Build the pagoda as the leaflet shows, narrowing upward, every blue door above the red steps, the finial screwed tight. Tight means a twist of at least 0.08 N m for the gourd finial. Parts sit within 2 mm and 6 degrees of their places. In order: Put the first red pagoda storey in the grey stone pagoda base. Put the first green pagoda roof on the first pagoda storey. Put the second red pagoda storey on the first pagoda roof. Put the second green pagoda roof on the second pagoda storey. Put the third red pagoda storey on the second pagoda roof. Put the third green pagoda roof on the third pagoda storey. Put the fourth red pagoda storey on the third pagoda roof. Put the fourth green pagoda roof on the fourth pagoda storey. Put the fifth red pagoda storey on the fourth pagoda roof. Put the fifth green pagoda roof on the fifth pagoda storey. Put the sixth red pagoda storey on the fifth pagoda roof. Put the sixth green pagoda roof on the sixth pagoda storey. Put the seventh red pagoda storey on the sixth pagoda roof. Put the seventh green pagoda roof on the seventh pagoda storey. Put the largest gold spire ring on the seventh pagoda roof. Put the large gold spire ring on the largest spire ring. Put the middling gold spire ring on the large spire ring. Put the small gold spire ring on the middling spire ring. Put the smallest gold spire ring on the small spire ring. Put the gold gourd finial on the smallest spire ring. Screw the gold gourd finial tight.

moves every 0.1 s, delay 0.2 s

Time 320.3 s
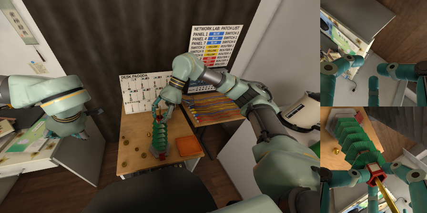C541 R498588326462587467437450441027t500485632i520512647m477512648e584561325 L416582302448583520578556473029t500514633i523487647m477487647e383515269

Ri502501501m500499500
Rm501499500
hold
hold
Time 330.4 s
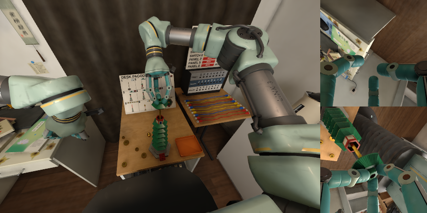C541 R497563325512582444517442420013t500485633i512506649m487506649e552520325 L416582302448583520578556473029t500514633i523487647m477487647e383515269

R501510498
R501513498
R501519498
R501525498
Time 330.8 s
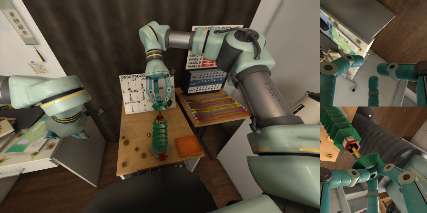C541 R497565325513580442517440422013t500485633i512506649m487506649e552521325 L416582302448583520578556473029t500514633i523487647m477487647e383515269

R501531498
R501533499
R501528499
R501519499
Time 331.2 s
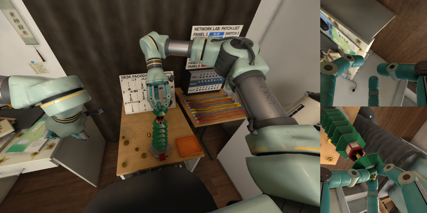C541 R497573325514580442517440422013t500485633i512506649m487506649e553527327 L416582302448583520578556473029t500514633i523487647m477487647e383515269

R501511498
R501507498
hold
hold
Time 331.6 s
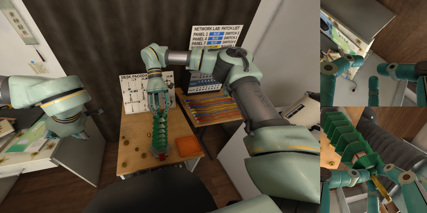C541 R498581325514580442517440422013t500485633i512506649m487506649e553532329 L416582302448583520578556472029t500514633i523487647m477487647e383515269

hold
Rt500500501i504503500m496503500
Rt500501500i507504500m493504500
Rt500499500
Rt500499500i504502500m496502500
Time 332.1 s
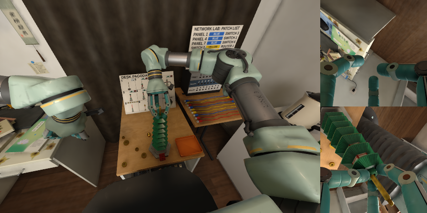C541 R498582325514580442517440422014t500485633i513506649m487506649e554533329 L416582302448583520578556473029t500514633i523487647m477487647e383515269

Ri499499500m501499500
hold
Ri497498500m503498500
hold
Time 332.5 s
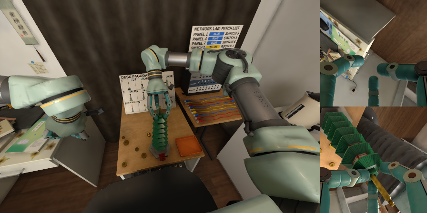C541 R498582325514580442517440422021t500485632i518509649m482509648e554533329 L416582302448583520578556473029t500514633i523487647m477487647e383515269

hold
R500489502 L507504506499497498500t500515504i508495490m492495490
R499479507 L514510514499493496500t500516501i505497486m495497486
R499470523 L523519525498487493500t500512498m497498488
R503470534i501501499m499502499 L529527532498482491500t500509501i502499495m498499495
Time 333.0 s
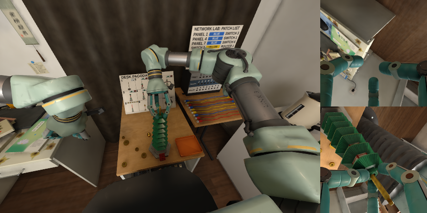C541 R498581325514580442517440422018t500484633i516508649m484507648e554533329 L417583303448584518579555473038t500522635i525485641m475485641e383516269

R524474526i502502499m498502499 L532535535498476488500t500506502i499501498m501501498
R547480505m498502499 L532541536498472485500t500502499e517552535
R566489483i502502499 L530545532500469483500t500498497i500500499e510560528
R572498470m499501499 L528547529502468483500t500496497i496502498m505503498
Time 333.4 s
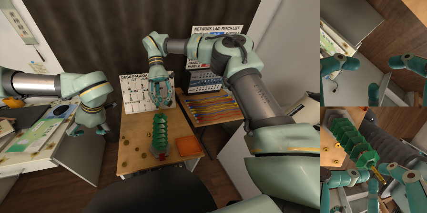C541 R503571334514580442517440422021t500484633i517509648m483509647e552522325 L428595315457590503590543495047t500534635i526485633m474485633e392528283

R571507466 L524549526504467483500i499500500m500500501
R569516466500500500500 L521552524505468483500i497502499m503501499
R566524467 L519556522506468483500i501499501m498499501
R563530468m500501500 L517558520508469485500
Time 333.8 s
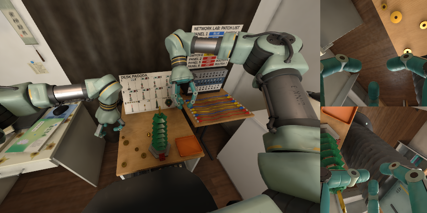C541 R527572325513581442517441421022t500484633i518510647m482510646e579524321 L437611325477597493592524531041t500530632i524486632m476486632e392549289

R559533470 L515559517508472487500i502499501
R554533473 L512557514508476489500e501562491
R544528477 L508549508507483492500
R533522482 L503539504505490495500
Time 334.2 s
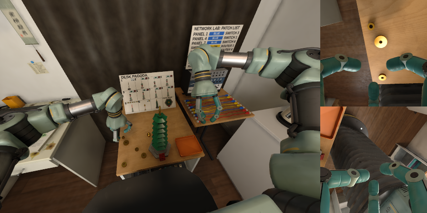C541 R546582316513581442517441421022t500484633i518510647m482511646e596530314 L443629331494600495580508559043t500530632i525485632m475486633e393565289

R518512489 L500523501503495498500
hold
R501500498
hold
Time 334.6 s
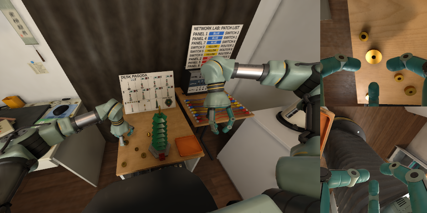C541 R557589311513580442517441421023t500484633i518510647m482511646e608536307 L444642333500600499572501569043t500530632i526485632m475486633e392580286

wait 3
R498498499
L499498498
hold
hold
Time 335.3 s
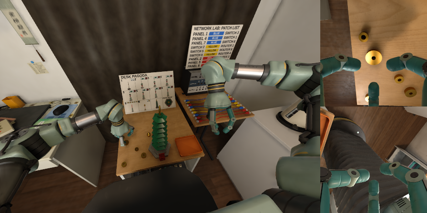C541 R556589311513580442517441421023t500484633i518510647m482511646e608535307 L444642333500600500572501569043t500530632i526485632m475486633e392580286

L499499499
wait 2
L500503499
L500509499
L500516499
L499522499501501499500
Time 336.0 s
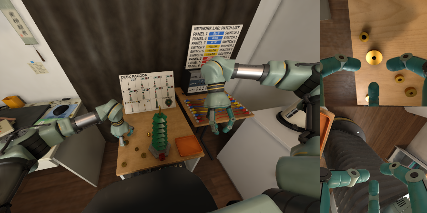C541 R556589311513580442517440421023t500484633i518510647m482511646e608535307 L444642333500600500572500569043t500530632i526485632m475486633e392580286

L499523499
L499522499
L499517499500500500500
L500513498
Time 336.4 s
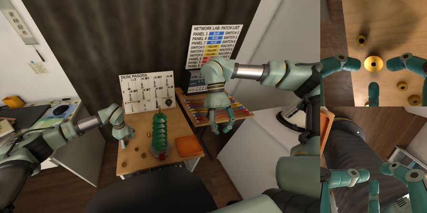C541 R556589311513580442517440421023t500484633i518510647m482511646e608535307 L444650333500600500573500569043t500530632i526485632m475486633e393585284

hold
hold
hold
Lt500495500i497502500m503502500
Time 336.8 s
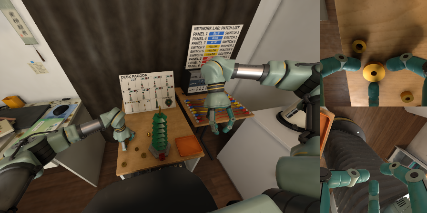C541 R556589311513580442517440421023t500484633i518510647m482511646e608535307 L444654333500600500573500569043t500530632i526485632m475486632e394587284

Lt500494500i496502500m504502500
Lm504502500
Lt500497500i496502500m504502500
Lt500497500i496502500m504502500
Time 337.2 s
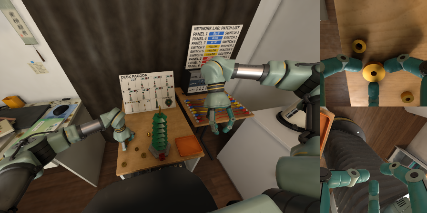C541 R556589311513580442517441421023t500484633i518510647m482511646e608535307 L444654333500600500573500569035t500524632i523487632m478487632e394587284

Lm504502500
Lt500502500i500500501m500501500
Lt500500499i497502498m503502498
Lt500498498i496502497m504502497
Li496502498
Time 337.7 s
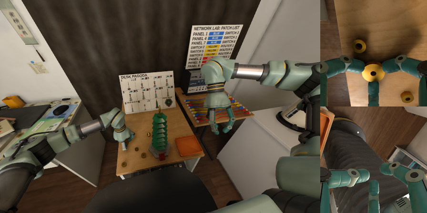C541 R556589311513580442517441421023t500484633i518510647m482511646e608535307 L444654333500600500573500569031t500524632i520488633m480489633e394587284

Lt500497499m505502498
L500496499i496502499
L500492499m504502499
L500483499
